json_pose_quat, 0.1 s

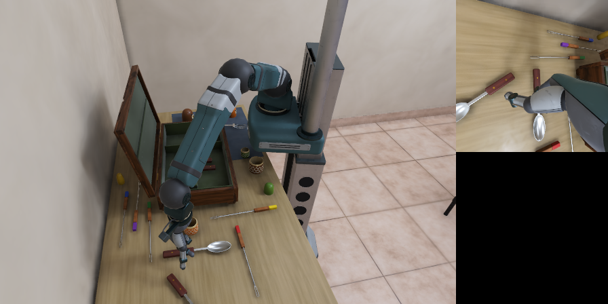R 300 566 67, -54 26 -80, 66 -46 -59, 0, tips 65 35 115, 21 43 118, 5 40 64. Base. Camera 163 1047 842, 6 -78 -63, -100 -7 0
{"arm": {"position": [0.300, 0.566, 0.067], "rotation": [0.255, -0.833, -0.454, 0.186], "gripper": 0.000, "thumb": [0.065, 0.035, 0.115], "index": [0.021, 0.043, 0.118], "middle": [0.005, 0.040, 0.064]}, "base": [0.000, 0.000, 0.000]}

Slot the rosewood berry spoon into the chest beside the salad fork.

{"arm": {"position": [0.298, 0.582, 0.066], "rotation": [0.267, -0.893, -0.332, 0.142], "middle": [0.005, 0.040, 0.063]}}
